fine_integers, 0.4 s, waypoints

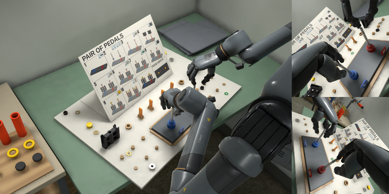R 438 -134 174, 11 4 -99, 72 68 11, 22, tips 17 28 123, 25 66 124, 6 67 125, -14 66 121. L 440 25 136, 12 -7 -99, -89 44 -14, 22, tips 16 -28 123, 25 -66 124, 6 -66 125, -14 -67 121. Base. Camera -30 739 1045, 46 -54 -71, -76 -65 0
43790,-13393,17351,12096,28007,1280,2239,1667,2756,12336,2529,6631,12414,560,6658,12463,-1432,6642,12091,43984,2489,13557,-16092,26094,-1843,2229,1637,-2760,12297,2528,-6629,12429,560,-6649,12455,-1433,-6667,12123,0,0,0

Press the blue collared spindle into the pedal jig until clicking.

43790,-13401,17347,12097,28007,1279,2250,1678,2697,12340,2534,6637,12412,560,6620,12400,-1416,6668,12094,43963,2496,16541,-16089,26095,-1842,2250,1645,-2736,12301,2534,-6637,12427,560,-6658,12452,-1444,-6674,12120,3,0,-2
